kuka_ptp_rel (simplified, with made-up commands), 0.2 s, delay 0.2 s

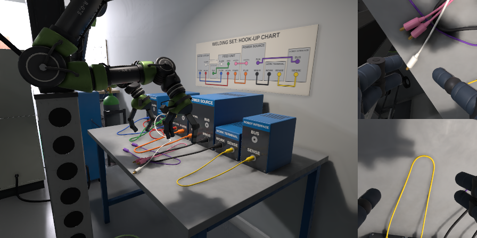R joints 4 -43 138 -36 -77 -107, 229 -290 1002, 6 2 -100, -30 95 0, 84, tips 0 -51 145, 12 50 147, -12 50 147. L joints -63 -30 127 -15 -60 -143, 204 -9 972, -10 -12 -99, 85 -53 -2, 34, tips 0 26 145, 12 -25 147, -12 -25 147. Torso joints 794. Base. Camera -178 -875 1230, 55 81 -22, 83 -56 0

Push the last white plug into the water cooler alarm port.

R: PTP_REL {A1 -0.07, A2 0.01, A3 0.00, A4 -0.02, A5 -0.04, A6 0.05}
R: GRIP(84.3)
L: PTP_REL {A1 -1.13, A2 2.10, A3 -7.45, A4 4.26, A5 5.78, A6 -6.81}
L: GRIP(34.1)
